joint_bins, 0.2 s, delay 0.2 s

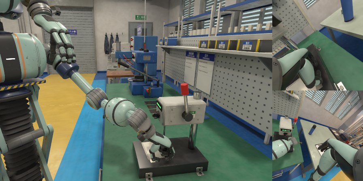R joints 122 16 -85 109 -95 95 -88, 453 33 485, 0 0 -100, 100 0 0, 96, tips 15 -12 123, 21 106 124, 4 106 125, -13 107 122. L joints 46 12 -27 57 -5 -76 62, 712 278 57, 0 -1 -100, -72 -70 0, 7, tips 17 -31 107, 18 -63 108, 6 -43 74, -10 -40 66. Torso joints 482. Camera 979 -275 538, -57 78 -27, 81 59 1

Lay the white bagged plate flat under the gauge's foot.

128 128 128 128 128 128 128 255 128 128 128 128 128 128 128 128 128 128 128 128 120 128 128 143 124 117 134 54 128 128 128 128 127 128 128 128 128 128 128 128 128
